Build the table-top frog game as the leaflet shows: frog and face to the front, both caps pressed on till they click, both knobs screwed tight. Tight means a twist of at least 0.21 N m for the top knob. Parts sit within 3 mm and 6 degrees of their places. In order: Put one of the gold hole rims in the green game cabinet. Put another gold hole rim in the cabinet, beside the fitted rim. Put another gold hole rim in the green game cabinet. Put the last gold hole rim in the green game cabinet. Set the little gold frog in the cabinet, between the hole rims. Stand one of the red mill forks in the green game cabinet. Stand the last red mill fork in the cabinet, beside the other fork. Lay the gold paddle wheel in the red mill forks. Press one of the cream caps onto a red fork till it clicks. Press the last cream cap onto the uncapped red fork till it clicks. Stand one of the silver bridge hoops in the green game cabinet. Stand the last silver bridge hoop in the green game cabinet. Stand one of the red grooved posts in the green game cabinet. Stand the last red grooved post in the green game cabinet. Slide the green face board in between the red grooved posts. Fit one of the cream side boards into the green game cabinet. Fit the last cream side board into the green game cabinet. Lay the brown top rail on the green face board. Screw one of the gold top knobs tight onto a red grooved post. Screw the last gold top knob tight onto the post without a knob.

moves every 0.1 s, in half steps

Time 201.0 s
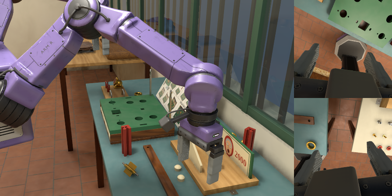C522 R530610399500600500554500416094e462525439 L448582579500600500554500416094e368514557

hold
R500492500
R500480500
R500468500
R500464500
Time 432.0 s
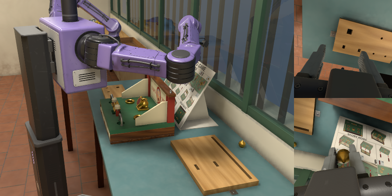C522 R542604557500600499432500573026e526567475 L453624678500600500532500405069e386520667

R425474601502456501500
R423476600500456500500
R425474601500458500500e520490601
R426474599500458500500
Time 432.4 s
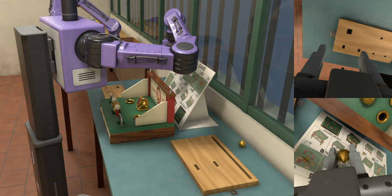C522 R528599575500600499414501552026e531565492 L453624677500600500532500405069e386519667

R426478599502456501500
R426484599503456499500
R426494599502456501500e491508608
R427506597502458501500
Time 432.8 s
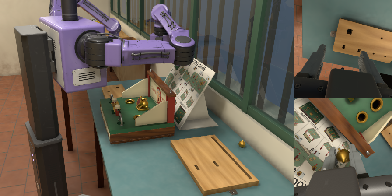C522 R515597593500600499403500526026e531563512 L453624677500600500532500405069e386519667

R433530589502462501500
R444552577503468499500
R463560550503478499500
R482552527e486546527
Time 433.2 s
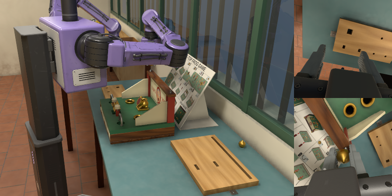C522 R505605606500600500400500508026e527570527 L453624678500600500532500405069e386520667

R496532507e494532508
hold
R501502498500500500500
hold
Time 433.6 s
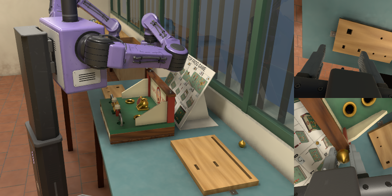C522 R505608607500600500400500507026e526574528 L453624677500600500532500405069e386520667

hold
hold
R501502503
R501502507
R500504509
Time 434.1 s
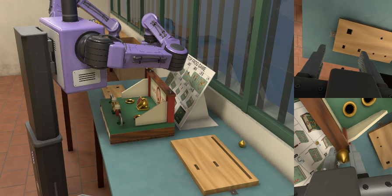C522 R505609607500600500400500507026e526574529 L453624677500600500532500405069e386520667

R499506511
R500508509
R501510507
R501510503
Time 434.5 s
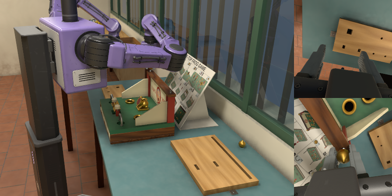C522 R505610609500600500400500507026e525575530 L453624678500600500532500405069e386520667

R500512500
R500512500
R500510500
R500506500
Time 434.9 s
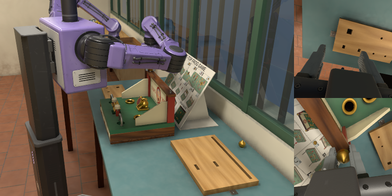C522 R505612609500600500400500507026e525576530 L453624677500600500532500405069e386520667

hold
hold
R500502500500500500508
R500502500500508500500
R500500500500546500500e503488499
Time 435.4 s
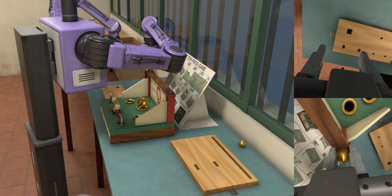C522 R505612609500600500400500508027e525576530 L453624677500600500532500405069e386520667

R497500501500588500500
R497500501500618500500e508462493
R496500503500628500500
R496500503500630500500e504454500
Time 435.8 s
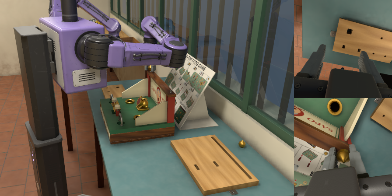C522 R504612609500600500424500566027e526570529 L453624677500600500532500405069e386520667

R498500504500630500500
R498500504500630500500e501456503
R500500504500630500500
R500500504500628500500e498454499
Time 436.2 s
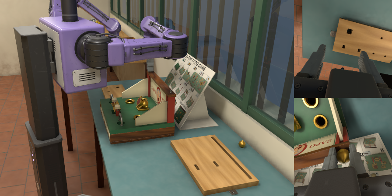C522 R504612610500600500496500600027e527561529 L453624677500600500532500405069e386520667

R500500504500628500500e495458504
R501500503500630500500
R503500504500630500500e493452501
R503500504500630500500e491454504
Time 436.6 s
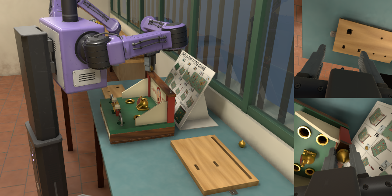C522 R504612611500600500570500571027e526553529 L453624677500600500532500405069e386520667

R504500502500630500500
R504500502500630500500e488456505
R504500500500628500500
R504500500500628500500e484454505
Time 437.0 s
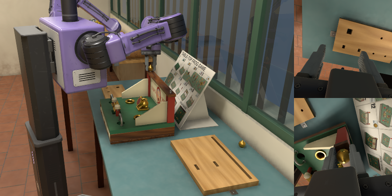C522 R505612611500600500600500498027e524544530 L453624677500600500532500405069e386520667

R503500499500628500500
R503500499500630500500e479454505
R504500497500630500500
R502500496500630500500e477454506
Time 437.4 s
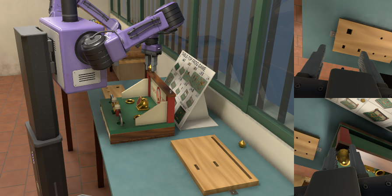C522 R506612611500600500567500426027e520535531 L453624677500600500532500405069e386520667

R502500496500628500500
R502500496500628500500e471454508
R500498496500630500500
R499498497500630500500e463454510
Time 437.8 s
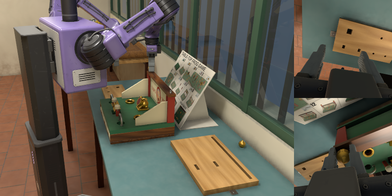C522 R506612610500600500492500400027e514527532 L453624677500600500532500405069e386520667

R499498497500614500500
R500498500500538500500
R501498503500452500514e516520495
R500498504500390500511
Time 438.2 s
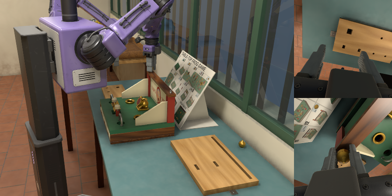C522 R506612610500600500460500408038e511523533 L453624678500600500532500405069e386520667

R503500504500370500500e540552487
R501500503500366500500
R499502502500366500500e536556492
R498500504500366500500
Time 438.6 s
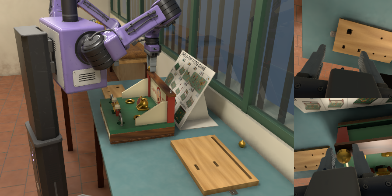C522 R506612610500600500541500409038e518532531 L453624677500600500532500405069e386520667

R496502503500368500500e528554494
R496500503500368500500
R495500502500368500500e521552495
R497500501501368498500
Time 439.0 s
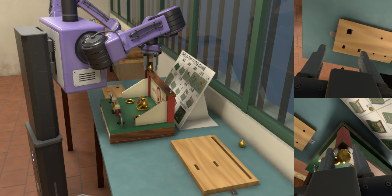C522 R505612611500600500595500469038e522541530 L453624677500600500532500405069e386520667

R496500500500368500500e517556498
R496500498500368500500
R496500498500368500500e513552498
R497500496500368500500
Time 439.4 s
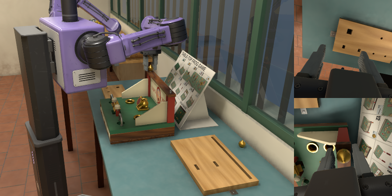C522 R505612611500600500587500549038e525550530 L453624677500600500532500405069e386520667

R497502496500368500500e508548497
R497500496500368500500e506548497
R497500496501368498500
R498500495501368498500e504550500
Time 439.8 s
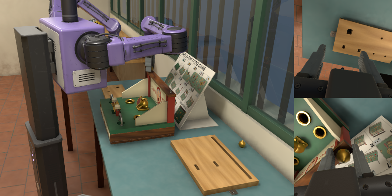C522 R504612610500600500522500598038e526559529 L453624678500600500532500405069e385520667

R500500496500366500500
R502502496500366500500e499552502
R502502496500368500500e497550501
R502502496500368500500
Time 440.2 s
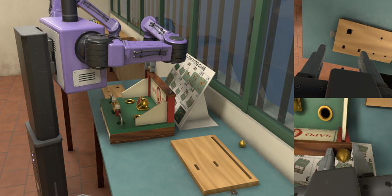C522 R504612610500600500442500581038e526568529 L453624677500600500532500405069e386520667

R504500497500368500500e493546505
R504500497500368500500e491550504
R503500499500382500500
R501500498501460498500e496516503
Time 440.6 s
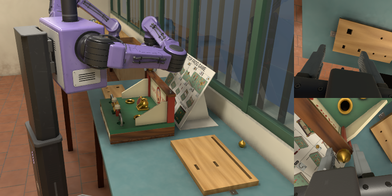C522 R505612609500600500401500514038e525576530 L453624677500600500532500405069e386520667

R500500500501548498486
R497500501500612500500e508458497
R497500501500632500500e508450497
R496500503500634500500e506454497
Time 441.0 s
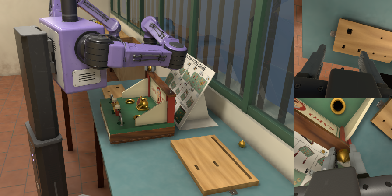C522 R505612609500600500417500556027e526571529 L453624677500600500532500405069e386520667

R496498503500634500500
R498498504500634500500e503452499
R498498504500634500500
R500498504500632500500e498456504
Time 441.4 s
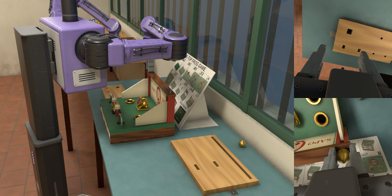C522 R504612610500600500487500599027e527563529 L453624677500600500532500405069e386520667

R500498504500632500500
R500498504500632500500e496452500
R501498503500632500500
R503498504500632500500e492456503
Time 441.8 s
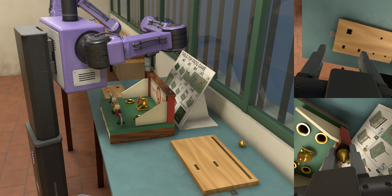C522 R504613611500600500565500576027e526554529 L453624677500600500532500405069e386520667

R503498504500632500500
R504498502500634500500e488456505
R504498502500634500500
R504498500500634500500e485452503
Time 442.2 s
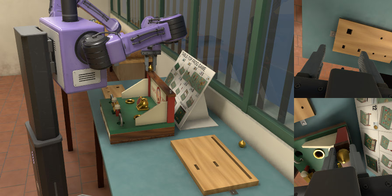C522 R505613611500600500600500503027e524545530 L453624677500600500532500405069e386520667

R504498500500632500500
R503498499500632500500e480452503
R504498497500632500500
R504498497500632500500e475452505
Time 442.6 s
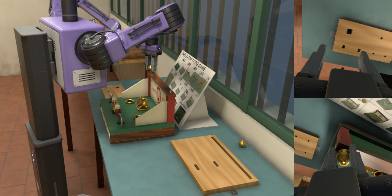C522 R506613611500600500569500428027e520536531 L453624677500600500532500405069e386520667

R502498496500632500500e472452506
R502498496500632500500
R500498496500634500500e466450509
R500498496500634500500
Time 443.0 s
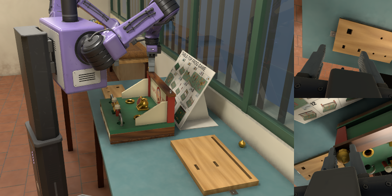C522 R506613610499600500493500400027e514527532 L453624677500600500532500405069e386520667

R499498497498626499500e462456512
R499498497498586499500
hold
R500496500500510500500
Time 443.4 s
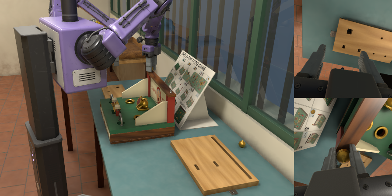C522 R506613609500600500439500421027e509521534 L453624677500600500532500405069e386520667

hold
hold
R500498500500500500514
R500500500500492500511
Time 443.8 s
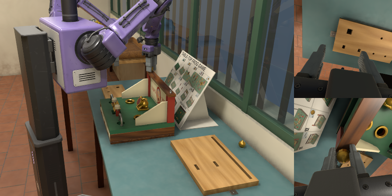C522 R506613609500600500439500421032e509521534 L453624677500600500532500405069e386520667

R502502501500454500500
R501504503500410500500e532534490
R501502503500378500500
R501500503500368500500e541552485
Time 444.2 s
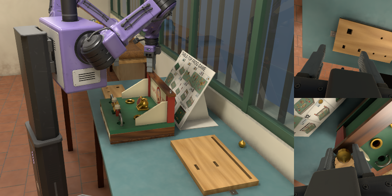C522 R506613610500600500479500402038e513526533 L453624678500600500532500405069e386520667

R501500503500368500500
R498500504500368500500e534556491
R498500504500368500500
R496502503500368500500e528554494
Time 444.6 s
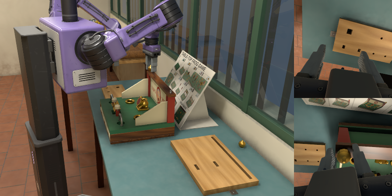C522 R506613611500600500559500419038e520535531 L453624677500600500532500405069e386520667

R496500503500368500500
R495500502500368500500e520552497
R496500500500366500500
R496502500500368500500e515550497
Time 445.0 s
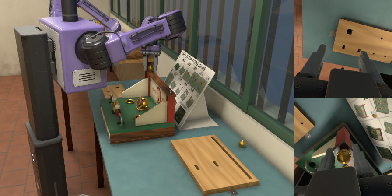C522 R505613611500600500599500489038e523544530 L453624677500600500532500405069e386520667

R496500498500368500500e513552500
R496500498500368500500
R497500496500368500500e510550498
R497500496501368498500
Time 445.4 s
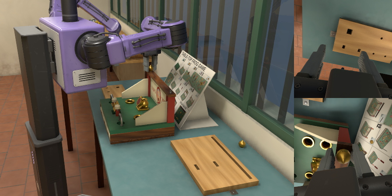C522 R505613611500600500575500566038e526553530 L453624677500600500532500405069e386520667

R497502496501368498500e506548497
R497502496501366498500e504552500
R498500495500366500500
R500498496500368500500e501550498
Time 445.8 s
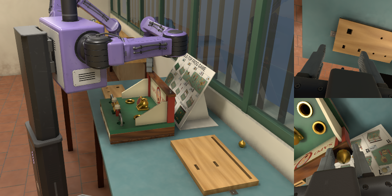C522 R504613610500600500501500600038e527562529 L453624677500600500532500405069e386519667

R503502495500368500500
R502502496500368500500e496552503
R504500497500368500500
R504500497501368498500e493548505
